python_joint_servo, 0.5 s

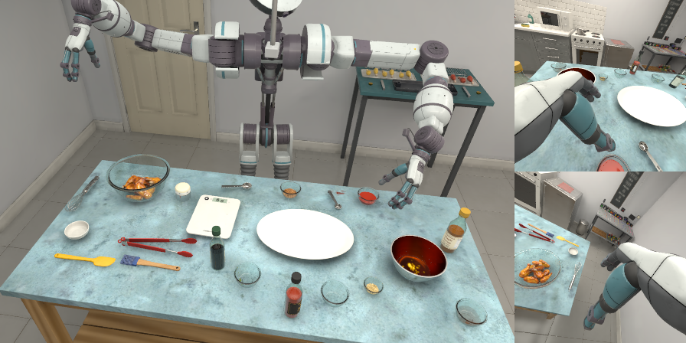R joints 111 131 -67 116 94 -86 5, 192 -740 449, 1 0 -100, 94 -34 1, 119, tips 21 -14 152, 30 130 154, 6 130 155. L joints 63 92 -77 110 123 -23 5, 550 433 144, 2 -64 -77, -100 -4 0, 104, tips 22 4 153, 30 -120 155, 6 -121 154. Torso joints 561. Base. Camera 1627 -103 1060, -79 3 -61, 2 100 3
right.servo_j([1.937, 2.283, -1.164, 2.023, 1.648, -1.493, 0.080])
right.gripper.move(0.119)
right.move_thumb(0.021, -0.014, 0.152)
right.move_index(0.030, 0.130, 0.154)
right.move_middle(0.006, 0.130, 0.155)
left.servo_j([1.096, 1.601, -1.342, 1.920, 2.139, -0.397, 0.090])
left.gripper.move(0.104)
left.move_thumb(0.022, 0.004, 0.153)
left.move_index(0.030, -0.120, 0.155)
left.move_middle(0.006, -0.121, 0.154)
torso.move(0.561)
base.move(0.000, 0.000, 0.000)

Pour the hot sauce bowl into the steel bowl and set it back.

right.servo_j([1.939, 2.283, -1.158, 2.023, 1.651, -1.494, 0.080])
left.servo_j([1.179, 1.691, -1.507, 2.024, 2.464, -0.557, -0.435])
left.move_thumb(0.022, 0.003, 0.153)
left.move_middle(0.006, -0.120, 0.154)
torso.move(0.559)
